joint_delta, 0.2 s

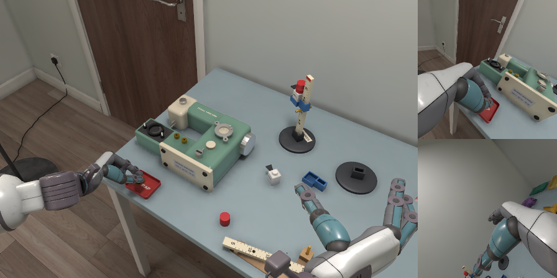R joints 100 37 -32 139 9 -103 126, 710 -155 450, 87 47 -15, 49 -86 13, 119, tips 21 -14 152, 30 130 154, 6 130 155. L joints 53 81 -24 126 34 -53 124, 730 403 66, 54 -50 -67, -63 -77 6, 0, tips 22 -47 153, 25 -67 155, 9 -56 79. Torso joints 267. Base. Camera 314 -179 931, 55 41 -72, 58 -82 -2

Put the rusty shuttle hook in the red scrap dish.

R500500499499499500500500 L497490496489493506495500t502493498i501506498m500500500 B500500500
